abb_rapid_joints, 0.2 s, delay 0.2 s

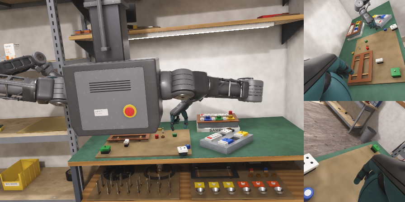R joints 59 67 -70 115 112 -75 -74, 382 -216 103, 0 0 -100, -42 91 0, 38, tips 15 11 124, 15 83 125, 6 44 75, -10 40 66. L joints 63 117 -46 127 136 -70 -46, 321 382 329, 1 1 -100, -51 86 0, 96, tips 15 12 123, 21 -106 124, 4 -106 125, -13 -107 122. Torso joints 378. Base. Camera -924 -256 538, 97 13 -21, 12 -99 -8
T_ROB_R: MoveAbsJ [59.0,67.4,-69.9,115.3,111.6,-74.9,-74.4], vmax, fine, tool0;
T_ROB_R: g_MoveTo 37.8;
T_ROB_R: Set_thumb [14.8,10.7,124.4];
T_ROB_R: Set_index [15.3,83.3,125.3];
T_ROB_R: Set_middle [6.3,43.8,74.7];
T_ROB_R: Set_ring [-9.9,40.1,65.7];
T_ROB_L: MoveAbsJ [62.9,116.6,-46.4,127.0,136.2,-70.4,-46.2], vmax, fine, tool0;
T_ROB_L: g_MoveTo 96.0;
T_ROB_L: Set_thumb [15.0,12.0,123.1];
T_ROB_L: Set_index [21.1,-105.7,124.2];
T_ROB_L: Set_middle [4.0,-106.2,125.3];
T_ROB_L: Set_ring [-12.5,-106.9,121.5];
Set_torso [378.2];
Set_base [0.0,0.0,0.0];

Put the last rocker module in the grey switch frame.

T_ROB_R: MoveAbsJ [62.2,51.0,-72.2,111.1,108.4,-82.8,-76.6], vmax, fine, tool0;
T_ROB_R: g_MoveTo 38.1;
T_ROB_R: Set_thumb [15.0,10.3,124.0];
T_ROB_R: Set_index [15.5,83.1,125.0];
T_ROB_R: Set_middle [6.2,43.7,74.8];
T_ROB_R: Set_ring [-9.9,40.1,65.6];
T_ROB_L: MoveAbsJ [62.9,116.6,-46.4,127.0,136.3,-70.4,-46.2], vmax, fine, tool0;
Set_base [0.0,-0.1,0.0];
